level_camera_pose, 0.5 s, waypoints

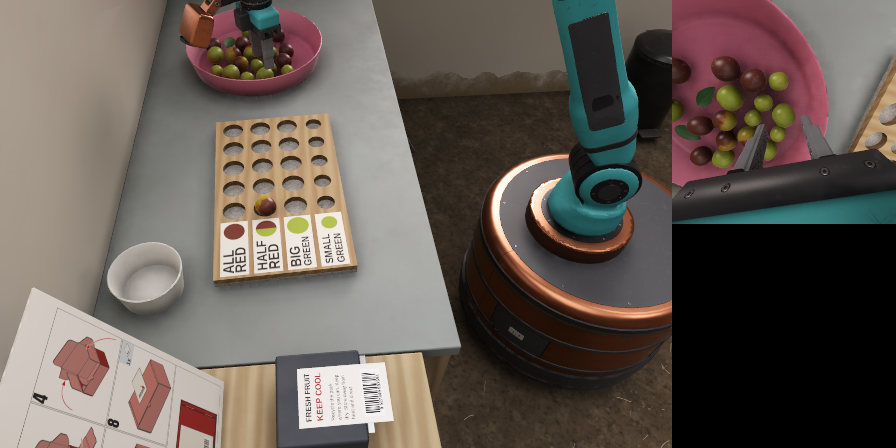R -156 649 1015, 1 100 0, 53 0 -85, 46. Camera 721, 0 77 64, 100 0 0
R461662504501600500553500415046

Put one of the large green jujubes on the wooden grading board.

R461673504
